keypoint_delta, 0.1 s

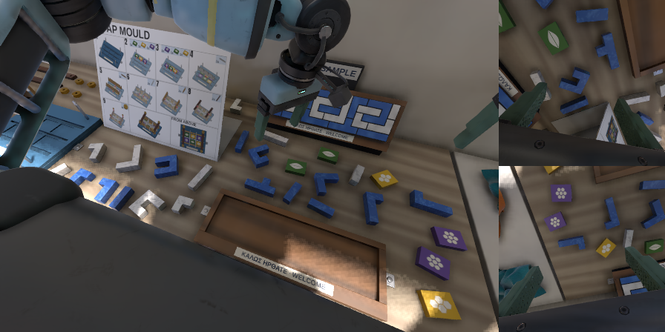R 389 225 199, 0 100 1, -93 0 37, 110. L 63 303 336, -14 99 5, -83 -9 -55, 90. Base. Head 21 53. Camera 1323, 0 80 60, 100 0 0

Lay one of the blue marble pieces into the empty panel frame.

R500500500 L480544533510501478464496529 B500500500
